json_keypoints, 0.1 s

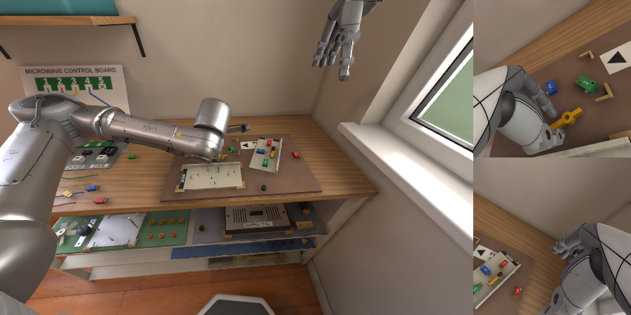R 538 -166 337, 0 0 -100, 100 0 0, 104, tips 9 -10 133, 25 112 135, 7 113 135, -11 113 131. L 576 111 34, 0 0 -100, -92 -39 0, 8, tips 16 -33 134, 17 -69 135, 7 -47 80, -11 -44 71. Camera 139 5 415, 75 5 -66, 7 -100 0
{"right": {"points": [537.9, -166.1, 457.3, 475.8, -166.1, 337.4, 599.5, -166.1, 337.1], "thumb": [8.8, -9.9, 133.1], "index": [24.9, 112.2, 134.9], "middle": [6.5, 112.7, 135.4], "ring": [-11.4, 113.1, 131.4]}, "left": {"points": [576.6, 111.2, 154.3, 563.1, 105.9, 34.4, 589.2, 117.0, 34.3], "thumb": [15.7, -33.4, 134.0], "index": [17.1, -68.9, 134.9], "middle": [6.8, -47.0, 80.3], "ring": [-11.0, -43.8, 71.0]}}

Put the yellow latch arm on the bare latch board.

{"right": {"points": [537.9, -165.9, 457.2, 475.9, -166.1, 337.3, 599.6, -166.1, 337.1]}, "left": {"points": [576.8, 111.6, 144.5, 564.9, 106.8, 24.5, 588.5, 116.8, 24.5], "thumb": [16.2, -39.0, 132.6], "index": [17.5, -64.4, 133.5], "middle": [6.8, -47.0, 79.7], "ring": [-11.0, -43.3, 70.1]}}
